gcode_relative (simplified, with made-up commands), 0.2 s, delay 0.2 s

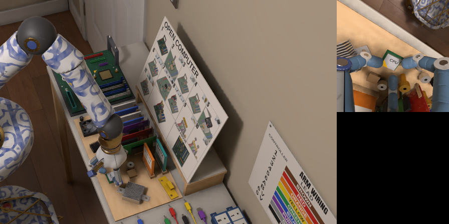R 415 -209 24, 0 0 -100, -2 100 0, 36, tips 0 -27 132, 21 13 131, -22 13 131. Base. Camera 121 -1083 1516, 29 55 -78, 91 -40 6

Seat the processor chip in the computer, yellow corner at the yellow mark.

G91 G1 X0.2 Y0.1 Z-3.2 A0.0 B0.0 C0.0 S42.0
